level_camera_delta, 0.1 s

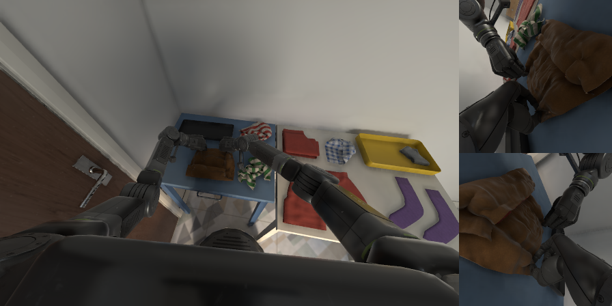R -11 694 502, 6 90 42, -98 -1 18, 0, tips 15 39 121, 17 54 121, 6 43 69, -10 40 61, -21 39 55. L -158 694 515, 4 90 43, -100 1 7, 0, tips 16 -39 120, 18 -53 121, 6 -44 69, -10 -40 61, -21 -39 55. Base. Head 5 55. Camera 1476, 0 82 58, 100 0 0

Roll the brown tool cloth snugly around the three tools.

R499505499500500500506t500491503i498511503m500500504r500501501l500499503 L503504499499500500506t499509503i497489504m500500502r500500503l501500501 B500500500
